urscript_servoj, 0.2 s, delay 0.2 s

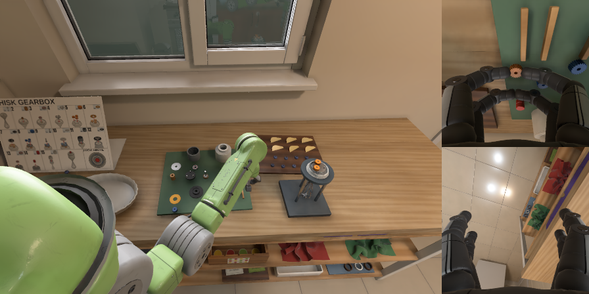R joints 30 0 96 21 108 161 28, 473 -426 185, 0 0 -100, 64 77 0, 126, tips 18 -74 147, 18 74 147, -18 74 147, -18 -74 147. L joints -5 -8 66 46 28 -111 -22, 581 192 13, 23 12 -97, -48 88 0, 12, tips 18 14 130, 18 -14 130, -18 -6 130, -18 6 130. Torso joints 697. Base. Head 28 46. Camera 105 37 705, 61 33 -72, 47 -88 0
servoj([0.5275, 0.0087, 1.6726, 0.3694, 1.8936, 2.8111, 0.4904]) # right
rq_move(0) # right
set_thumb([0.018, -0.074, 0.147]) # right
set_index([0.018, 0.074, 0.147]) # right
set_middle([-0.018, 0.074, 0.147]) # right
set_ring([-0.018, -0.074, 0.147]) # right
servoj([-0.0794, -0.1345, 1.1456, 0.8064, 0.4963, -1.9458, -0.3811]) # left
rq_move(230) # left
set_thumb([0.018, 0.014, 0.130]) # left
set_index([0.018, -0.014, 0.130]) # left
set_middle([-0.018, -0.006, 0.130]) # left
set_ring([-0.018, 0.006, 0.130]) # left
set_torso([0.697])
set_base([0.000, 0.000, 0.0000])
set_head([0.4888, 0.7986])

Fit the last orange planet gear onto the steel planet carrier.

servoj([0.5279, 0.0078, 1.6736, 0.3695, 1.8936, 2.8112, 0.4899]) # right
servoj([-0.0805, -0.1362, 1.1899, 0.8077, 0.5345, -2.0026, -0.3984]) # left
rq_move(255) # left
set_thumb([0.018, 0.012, 0.129]) # left
set_index([0.018, -0.009, 0.128]) # left
set_middle([-0.018, -0.003, 0.128]) # left
set_ring([-0.018, 0.003, 0.128]) # left
set_base([0.000, 0.000, -0.0001])
